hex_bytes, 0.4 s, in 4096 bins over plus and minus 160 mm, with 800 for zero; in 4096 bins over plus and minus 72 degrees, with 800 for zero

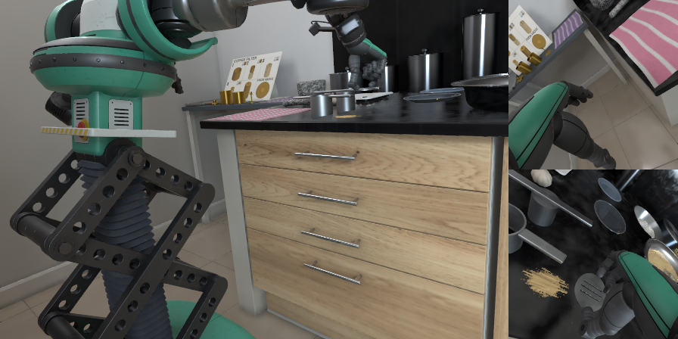R 289 63 1017, -1 100 0, 78 1 63, 34, tips 15 14 109, 16 80 109, 6 44 65, -10 41 58, -21 41 53. L -334 18 1450, 0 100 0, -69 0 -72, 96, tips 15 12 123, 21 -106 124, 4 -106 125, -13 -107 122, -28 -104 102. Base. Camera 955, -3 24 97, 99 11 0

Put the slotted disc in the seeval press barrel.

C2C8BB7A08017F27F1CEA800800800800800800800800800800800800800800800800800800800800800000800800800800800800800800800800800800800800800800800800
